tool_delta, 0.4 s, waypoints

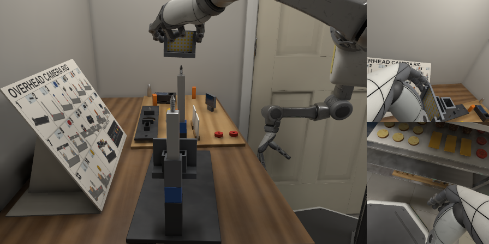R 426 621 1201, 52 78 -35, -81 58 9, 104, tips 9 -10 133, 25 112 135, 7 113 135, -11 113 131. L -9 35 751, 0 61 79, 100 2 -2, 74, tips 11 -5 134, 26 -95 136, 8 -96 135, -11 -47 60. Base. Camera 1177, 0 33 94, 100 0 0

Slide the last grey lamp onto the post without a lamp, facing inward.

R500500500t500500500i500500500r500500500 L469500483498499498485t500474498i499513500m499513498r500500500 B500500500
